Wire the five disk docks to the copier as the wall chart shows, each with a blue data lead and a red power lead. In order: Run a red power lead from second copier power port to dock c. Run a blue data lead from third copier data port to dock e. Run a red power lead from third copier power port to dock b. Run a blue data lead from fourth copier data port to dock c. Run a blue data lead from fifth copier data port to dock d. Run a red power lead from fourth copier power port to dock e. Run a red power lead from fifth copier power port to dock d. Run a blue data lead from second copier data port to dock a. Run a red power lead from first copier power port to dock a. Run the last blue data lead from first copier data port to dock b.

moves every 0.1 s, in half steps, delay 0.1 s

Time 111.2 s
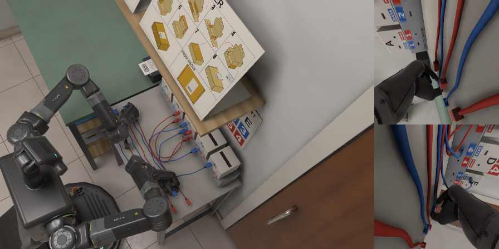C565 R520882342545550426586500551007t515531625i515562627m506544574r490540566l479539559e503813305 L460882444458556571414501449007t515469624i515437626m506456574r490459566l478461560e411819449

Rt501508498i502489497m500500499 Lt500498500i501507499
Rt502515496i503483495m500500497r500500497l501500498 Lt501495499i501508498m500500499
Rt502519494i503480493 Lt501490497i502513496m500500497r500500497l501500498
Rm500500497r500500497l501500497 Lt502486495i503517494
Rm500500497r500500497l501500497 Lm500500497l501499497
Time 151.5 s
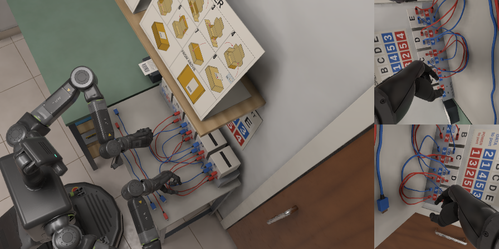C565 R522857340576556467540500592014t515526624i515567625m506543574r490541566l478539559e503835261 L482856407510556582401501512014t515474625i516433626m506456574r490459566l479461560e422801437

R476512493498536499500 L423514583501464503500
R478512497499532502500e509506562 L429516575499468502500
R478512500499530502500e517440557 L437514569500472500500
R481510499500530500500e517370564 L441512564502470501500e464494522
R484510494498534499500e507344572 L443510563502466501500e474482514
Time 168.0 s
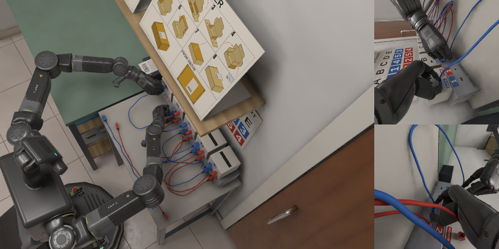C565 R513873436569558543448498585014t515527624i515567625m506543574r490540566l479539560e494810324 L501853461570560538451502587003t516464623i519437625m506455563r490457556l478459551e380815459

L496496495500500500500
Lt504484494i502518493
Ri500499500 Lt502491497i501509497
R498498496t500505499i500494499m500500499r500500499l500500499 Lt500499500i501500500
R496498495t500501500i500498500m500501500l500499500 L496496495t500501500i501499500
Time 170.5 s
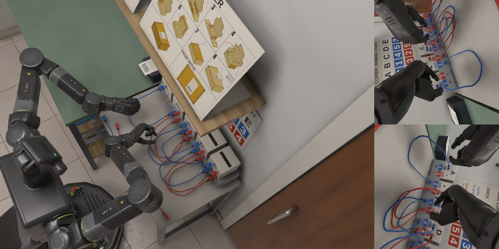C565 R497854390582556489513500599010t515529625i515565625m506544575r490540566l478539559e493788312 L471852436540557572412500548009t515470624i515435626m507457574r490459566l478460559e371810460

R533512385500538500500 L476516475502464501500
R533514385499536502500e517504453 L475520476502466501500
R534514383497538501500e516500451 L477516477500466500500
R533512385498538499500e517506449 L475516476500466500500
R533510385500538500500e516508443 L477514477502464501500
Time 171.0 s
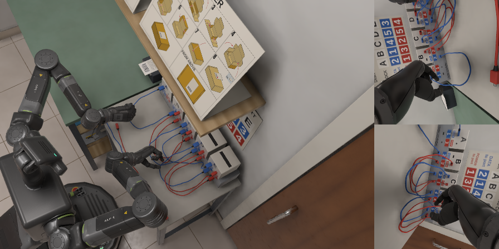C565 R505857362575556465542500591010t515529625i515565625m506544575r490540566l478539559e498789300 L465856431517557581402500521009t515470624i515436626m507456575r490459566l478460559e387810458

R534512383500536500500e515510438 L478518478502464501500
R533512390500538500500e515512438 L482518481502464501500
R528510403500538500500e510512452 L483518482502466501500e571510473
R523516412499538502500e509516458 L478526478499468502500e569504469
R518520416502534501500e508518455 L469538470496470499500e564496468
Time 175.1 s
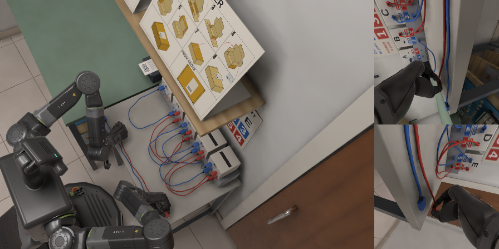C565 R513875319552556435578500563000t515536625i516559626m506544567r490540558l479540553e503799281 L451878419475556579405500470000t515464625i517442627m507456566r490459558l478459553e425801434

R529424560500464500500t501509497i501490497r499502499l500501499 L517458525499518502500m500499498r500499499e456454523
R517432576500464500500t501510496i501489496m500500498 L521454533500522500500t502491497m500499500r500499500e440460537
R498448585501464498500t501512496i502487496 L522450536498522499500t502490497i501510497m500500501l501501501e430458537
R480468588501464498500t501514495i502487495m500501499r500501499 L521452540498524499500t502489497i502511497e425460534
R470482585500464500500t502515495i503485495m500501499l500500499 L522452543500524500500t501490497i501510497e419476539
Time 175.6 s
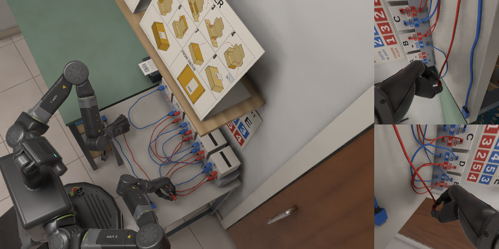C565 R517860337569556454556500583001t515536624i516559626m506544564r490542557l478541552e500788281 L457868426488556582401500486001t516465625i516442627m507455565r490458557l479459552e411790441

R463484591502468501500t502514496i502487496 L519456544501524498500t501489497e410494548
R456490598500470500500t501509497i501491497 L516464542501524498500t501488497i502513496m500500499l500499499e408514552
R455492604500472500500i501492498 L512476537500524500500t502487496i503514495r500499499e413528548
R455488607500472500500t501508498i501491497m500499501r500500501l501500501 L509478530500524500500t502485495i503515495e416534543
R456488605502472501500 L503486524500524500500t502484494i502517494m500499499l500500499e420536538
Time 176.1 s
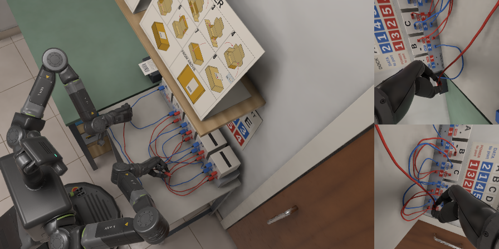C565 R508857362579556473532501595001t515536624i516560626m506545563r490543556l478541551e497786297 L462859436505556583400499506001t516465625i516442627m507456564r490457557l478458552e390793452

R456488603502472501500t502510497i502489496 L503488521499524497500t502483494i502518493r500500499e421542532
R457488601503472499500t502513496i502488496r500500499e491518557 L503488521499524497500e423544526
R459490602502472501500t502514495i502487496m500501499l500500499e496532553 L504490522500524500500t502485495i503517494m500500499e426544521
R459490605502472501500t502515495i502485495 L503488524500524500500t502484494i503518493e421540517
R459488602500472500500t502516494i502484494 L502490526500524500500e425542512
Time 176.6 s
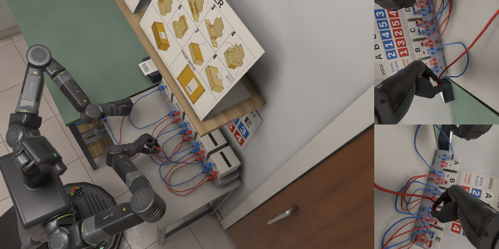C565 R498855389582556492509501600001t515537624i516559626m506545563r490543556l478541551e494790311 L464857442522556580404500526001t516465625i516442627m507455563r490457556l478458551e372803458

R457488604501472498500i503483494 L503488528500524500500i503518494
R457486604503472499500t502515495 L503490528500526500500i503517494
R459488602502472501500 L504490529500526500500
R460488600502470501500 L504490529500524500500e448526499
R463490591502468501500e493542536 L504488529500524500500
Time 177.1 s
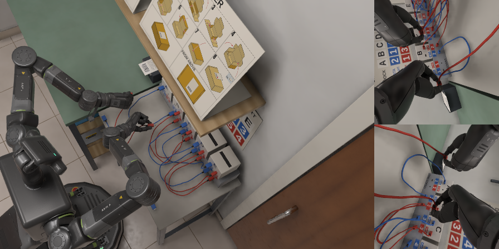C565 R488852416582556511487501599001t515536624i516559626m506545563r490543556l478541551e488793325 L465855449538556574411499546001t516465625i516442627m507455562r490457556l478458551e357809459

R472496582503466499500e508566524 L504490529498524499500
R492518577503470499500e516596520 L504488529499524497500
R513546574501474498500e512620522 L504490529500524500500t501488497i502513496e470516494
R537568560500476500500e513630509 L506488531500524500500t501489497i502512496e476514496
R552578544500474500500e512624493 L506488528500524500500t501487496i502513496e483508496
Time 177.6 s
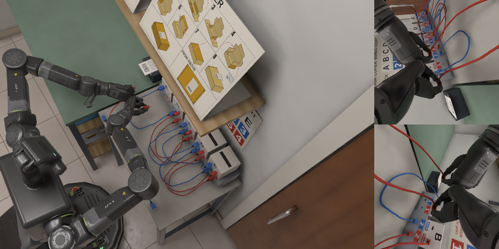C565 R485857437577556531463500593001t515536624i516559626m506545563r490543556l478541551e490816330 L467853457552556564422500563001t516465625i516442627m507455562r490457556l478458551e349812457

R566574534503478499500e507598490 L504488529501524498500t501485495i502515495e489504498
R568556531503484499500e497572498 L504486529501524498500t501489497i501510497e494502498
R559538527e488554507 L503490528500522500500t501490497m500500501r500500501l500500501
R545522523e486540510 L504492522500518500500m500501502l501500501
R527508511501498498500e490522508 L502492511501512498500
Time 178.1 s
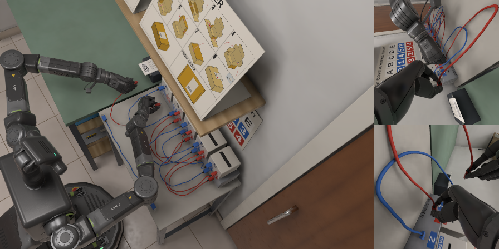C565 R499871447572556541451500587001t515536624i516559626m506545563r490543556l478541551e490833330 L469851464563556553436500577002t515465625i516442627m507455563r490457556l478458551e347813457

Rt502511497i501489497r500501499 Lr500500501
R502496497t502508498i501492498r500501500
Rm500499501r500500501l500500501
hold
Rt501509497m500499502
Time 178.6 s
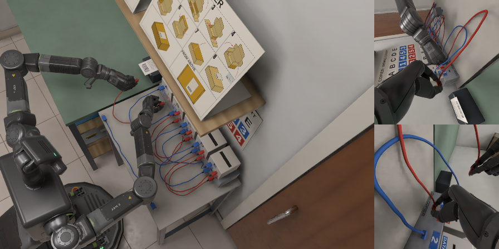C565 R501872448572556541450500587001t515536625i516559626m506545563r490543557l478541551e489834330 L469850465566556551439500579001t515465625i516442627m507456564r490457558l479458552e347813457

hold
L499498494
hold
hold
hold
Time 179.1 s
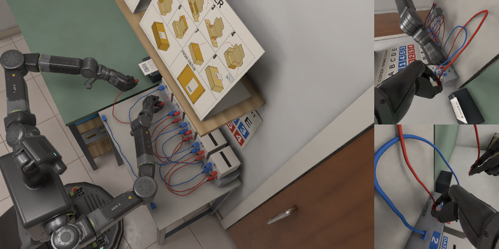C565 R501872448572556541450500587001t515536624i516560627m506544565r490543557l478541552e489834330 L469851465566556551439500579001t515465625i516442627m507456564r490457558l479458552e347813457

R503500499500498500500
R507502500499496502500
R511502502
R511500502
R509498504
R508498503
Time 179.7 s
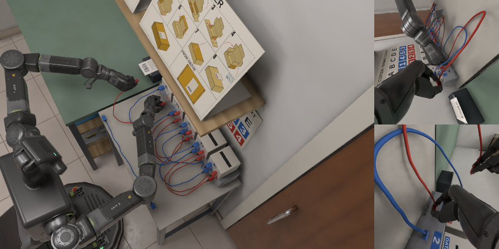C565 R504874449571557542449500586001t515536624i516560627m506544565r490543557l478541552e489833331 L469851465566556551439500579001t515465625i516442627m507456564r490457558l479458552e347813457

R508496503
R509498501
hold
Rt500510497i501490497l501500501
Rt500511497i502488496m500501499l501500500
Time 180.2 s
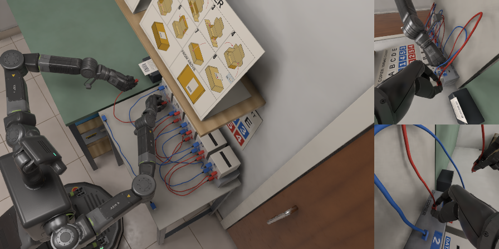C565 R505873450571557542448500586000t516537624i516560627m506544565r490543557l478541552e488833332 L469851465566556551439500579001t515465625i516442627m507456564r490457558l479458552e347813457

Rt500512496i502487495r500500499
Rt500514495i502485495m500501498
Rt500516495i502484495l500500499
hold
R507498497t501522491i504476490
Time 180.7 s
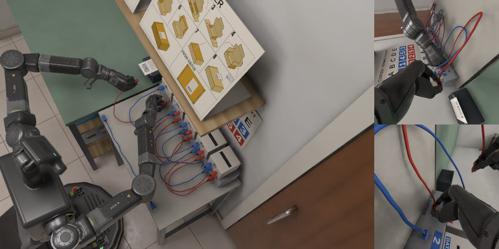C565 R505873450571557542448500586000t516537624i515559626m506545563r490543556l478541551e488833332 L469851465566556551439500579001t515465625i516442627m507456564r490457558l479458552e347813457

R512498496t502527488i506472487
R517496497
R518496498i502471486
R523498498500500500500e498504503
R524498499e496510502 L502498497
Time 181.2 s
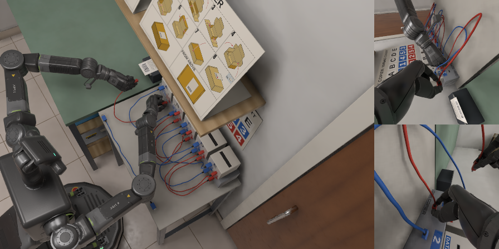C565 R506873450570557543448500585000t516538624i517559626m506545563r490543556l478541551e488833332 L469851465566556551439500579001t515465625i516442627m507456564r490457558l479458552e347813457

R524500499 L502498497
R522498500
hold
hold
R518500498
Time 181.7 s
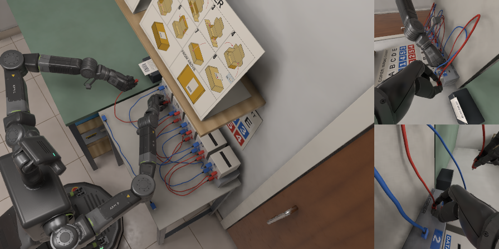C565 R507873450569557543447500585000t516538624i518559627m506545563r490543556l478541551e488834332 L469850465566556551439500579001t515465625i516442627m507456564r490457558l479458552e347813457

R511500498
R502500497
R497498498
R495498497
R495498497
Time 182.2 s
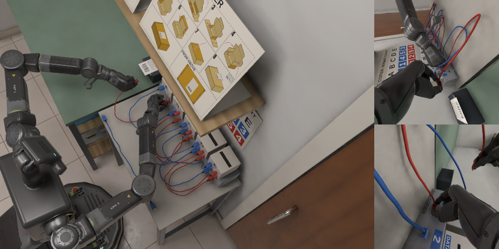C565 R507873450570557543448500585000t515538624i518559627m506545563r490543556l478541551e488834332 L469851465566556551439500579001t515465625i516442627m507456564r490457558l479458552e348813457

hold
Rt503519493i502478491l500501500
Rt503512496i501485495m500500499r499501499
hold
hold
R495496497i501486495
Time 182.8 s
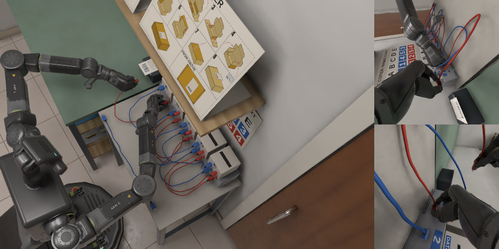C565 R506873450570557543448500585001t515537624i517559627m507545562r489543556l478542551e488834332 L469851465566556551439500579001t515465625i516442627m507456564r490457558l479458552e347813457

hold
Rt504515495i502484494m500500501
Rt504518493i503482493
Rt505521492i504479492
Rt504523490i504477490
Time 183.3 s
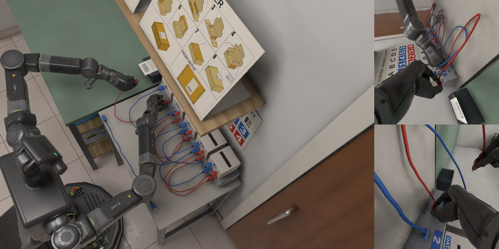C565 R506873450570557542448500586000t515537624i516559626m507545563r489544556l478542551e488835332 L469851465566556551439500579001t515465625i516442627m507456564r490457558l479458552e347813457

Rt504519493i503481493
R493496496t500506498i498493498
R492498494t500499500i496501500
Rt500498500i498501499
R492496494t501498500i499501499
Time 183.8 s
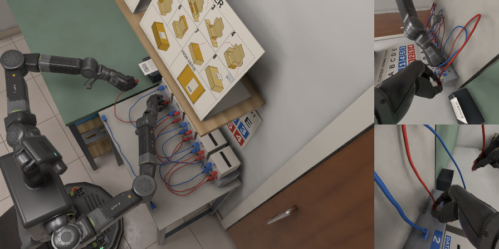C565 R506873450570557543448500585003t514535625i516561627m507545563r489544556l478542551e488835332 L469851465566556551439500579001t515465625i516442627m507456564r490457558l479458552e347813457

R480496487t500498500i499502500
R467492478501500498500t501495500i499505500m500499501r500499501l500499501
R451478465t501492500i500507500m500500502r500499502l501498505
R443460455501502498500i500505499m500499504r500499505l500499503
R439442447500504500500m500499508r501497505l501498505
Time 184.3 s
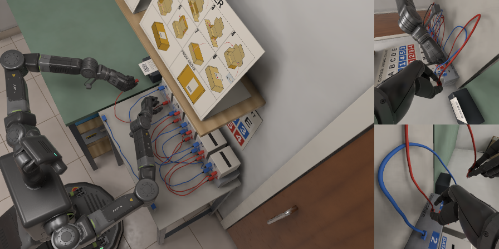C565 R497870444571556543448500585014t515527625i515567626m507545565r490542558l478541554e491836327 L469851465566556551439500579001t515465625i516442627m507456564r490457558l479458552e347813457

R441430444500506500500t500499500m500500505r500498506l500500503 L502496494
R447424438500506500500m500501504 L514498483502502501500
R456428432500508500500i500499500m500500502r500501503l500500502 L529500467502506501500
R480446417500518500500m500500502r500500502e522472467 L550502449500508500500
R504468407500526500500m499500502r500500502 L566500436500510500500
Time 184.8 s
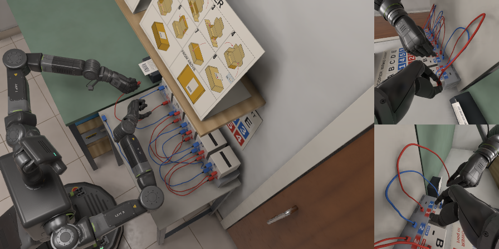C565 R485854429574556538454500589015t515526625i515568625m507544572r490541565l478540558e497831319 L474851460567556549441500581001t515465625i516442627m507456564r490457558l479458552e353811458

R525488401498530499500l501500501 L577502424500514500500e589462504
R536498402497530501500 L583502423500516500500
R541504410499528502500m500499501 L583500444500512500500
R537504419500526500500l500499501 L580502469500508500500
R529504435498522499500 L565502495
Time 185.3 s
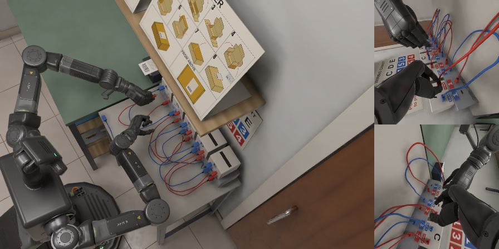C565 R494853406580556520476499597014t515526625i515567625m506543574r490540566l479540559e502831306 L495852446571556542450499586001t515465625i516442627m507456564r490457558l479458552e375805459

R519502453498516499500 L548502510t502488497
R511500473 L526500512t501489497i501509497
hold
R501498496 Lt501490497
Ll500501501
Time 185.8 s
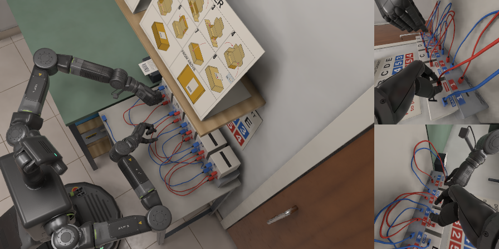C565 R496854400582556514483500598014t515526625i515567625m506543574r490540566l478539560e503832303 L501853448572556541450500587001t515465625i515441627m507456564r490457558l479458552e381808458

hold
hold
hold
R502498497
hold
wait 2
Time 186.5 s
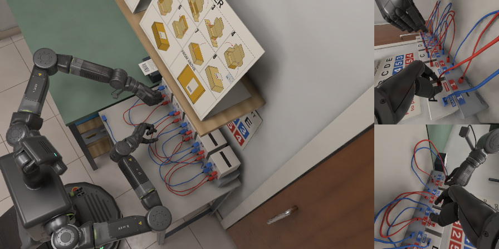C565 R497854399582556514483500598014t515526625i515567625m506543574r490540566l478539560e503832303 L501853448572556541450500587001t515465625i515441627m507456564r490457558l478459553e381808458

L503498499500502500500
L506498502499506502500
L507500504499506502500
L507500504
L508498503500502500500
R499498497 L509496501
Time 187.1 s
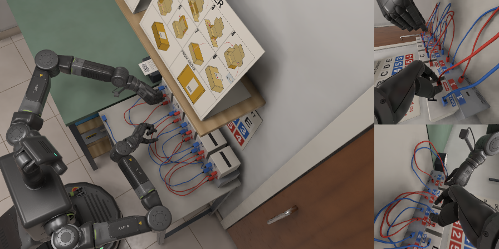C565 R497854399582556514483500598014t515526625i515567625m506543574r490540566l478539560e503832303 L503853449572557539453500588001t515465625i515441627m507456564r490457558l478459553e382812459

L509496501
L506498502
L506498502t501489497i502511497m500500501
Lt501488496i502512496m500499500l500499499
L503496499t501487496i502514496m500499499r500500499
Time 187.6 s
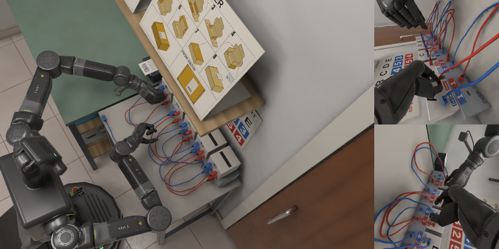C565 R497854399582556514483500598014t515526625i515567625m506543574r490540566l478539560e503832303 L504853449573557538454500589001t516464625i516441627m507456565r490457558l478459553e383813459

Lt501486495i503516495
Lt501484494i503517494m500500499r500499498l500500499
Lt501483494i503519494m500500499
hold
Lt501480493i503521492
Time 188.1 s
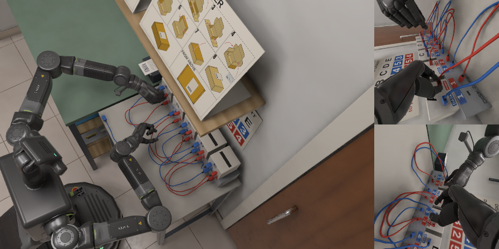C565 R497854399582556514483500598014t515526625i515567625m506543574r490540566l478539560e503832303 L504853449573557538454500589001t516464624i516441627m507455563r490457556l478459551e383813459

L503496502t503472488i505529487
L508496506t503471487i505530486
L510496507
L512496508
L514496512
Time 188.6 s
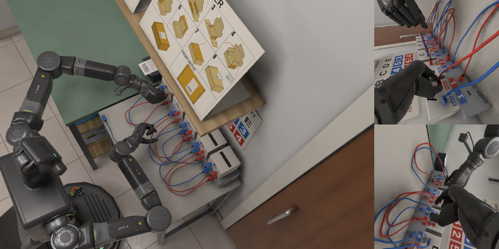C565 R497854399582556514483500598014t515526625i515567625m506543574r490540566l478539560e503832303 L505853450573558538454500589000t516463624i516442627m507455563r490457556l478459551e384814459

L514496512
L512498511
L512496511
hold
hold
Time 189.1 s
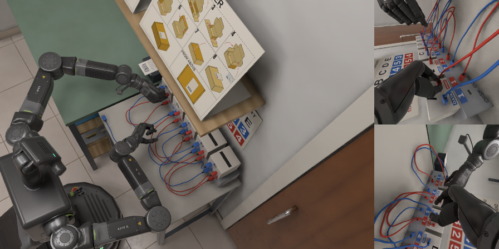C565 R496854399582556514483500598014t515526625i515567625m506543574r490540566l478539560e503832303 L506853451572558537454500589000t517463624i516442627m507455563r490457556l478459551e385815458

L508498506
L502496501t502473488i506532485e500492500
L498496496e496486499
L494496494
L494496494
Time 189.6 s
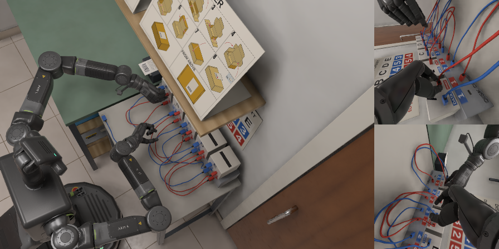C565 R497854400582556514483500598014t515526625i515567625m506543574r490540566l478539560e503832303 L506853450573557538454500589000t516463624i516442627m507455563r490457556l478459551e384813458

hold
Lt502479492i504524490m500500499
Lt502483494i504521492
Lt503480492i504524490
L497496493t503477491i501526489
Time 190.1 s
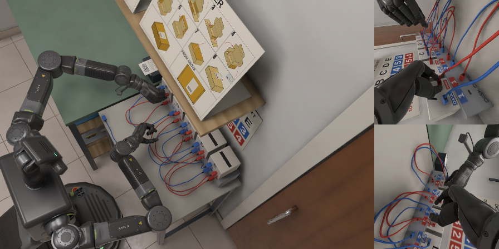C565 R497854399582556514483500598014t515526625i515567625m506543574r490540566l478539560e503832303 L505853450573557538453500588000t515464624i519442627m507455562r490457556l478459551e384813459

Lt504475490i502527488
Lt506473489i505529487
Lt506472487i505531485
Lt504479492i503522491
R498498496 L496496495t501494498i501507498
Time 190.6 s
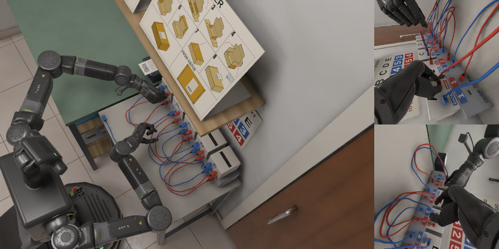C565 R497854399582556514483500598014t515526625i515567625m506543574r490540566l478539560e503832303 L505853450573557538453500588000t515464624i518442627m507455562r490457556l478459551e384812458

Lt499501500i499499500
R496498495 L494498491t500502500i496498500
R497498493500502500500 L491496492t501502500i499498500
R499500483500508500500 L477496484t501502500i499498500
R501502469500514500500 L463496476501498498500t501505500i499494499m500501502r500501502l500500501
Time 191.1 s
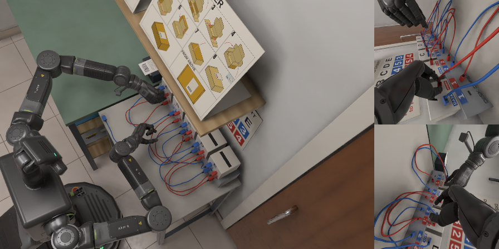C565 R497854398582556513484500599014t515526625i515567625m506543574r490540566l478539560e503832303 L503853449573557538453500589005t514467625i517439627m507455562r490457556l478459551e382812459

R504502462500518500500e502498497 L456492473501494498500t501509500i498492499m500502507r500502503l500500503
R503502459500520500500 L456490476501490498500t500506500i498494499m500501508r500502507l500501503
R505502460500520500500 L458490480500486500500t500502500m499501507r500500505l501502505
R504502464500518500500 L463492480500484500500i499500499m499500502r500501503l501501503
R504502469500516500500 L467492478500484500500m500500502r500500502l500500503e477488499
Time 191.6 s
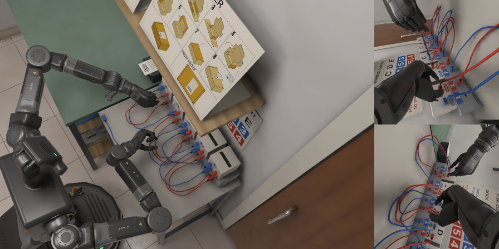C565 R498855389583556500500500600014t515526625i515567625m506543574r490540566l478539560e503833301 L493851444570556545446500584014t515474625i515432626m506457571r490459562l478460556e374801458

R502502472500514500500 L468492483500482500500m500500502l500500502e477522506
R502500472500514500500 L470490487500482500500r500500502e474532509
R502502468500516500500 L462492485500478500500m500500502
R505504453500522500500 L445494478500470500500r500500502l501500501
R507506442500528500500 L431494473500462500500r500501501
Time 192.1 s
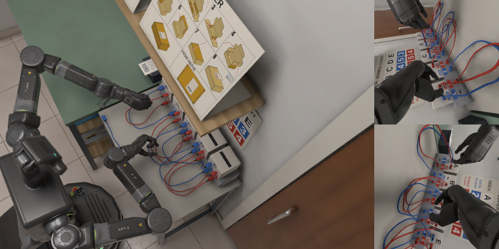C565 R499856381582556489514500599014t515526625i515567625m506543574r490540566l478539560e503834300 L483850441560556557432500573014t515473625i515432625m506457573r490459565l478460558e367808459

R509506436500532500500 L436498477500458500500m500499501
R509506436500532500500 L450504481502456501500l500501501
R509506436498532499500e502498494 L462508485502456501500
R508506438498532499500e509446497 L467508485500458500500
R508506438500532500500e510390499 L468512486500458500500
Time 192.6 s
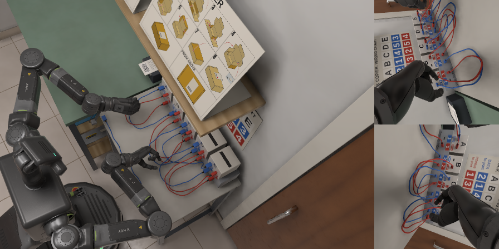C565 R500859365576556468539500592014t515526625i515567625m506543574r490540566l478539560e504832298 L470851438537556574410500544014t515473625i515432625m507456574r490460566l479461560e369811460

R509504436500532500500e504368501 L463514487502456501500
R510504435500534500500e494384501 L461516486502456501500e565492495
R509506436500534500500e491406503 L461518486502458501500e570494489
R509504443500532500500e487424506 L461518486502458501500e571490487
R508506452499532502500e486440510 L463520487501458503500e573494484
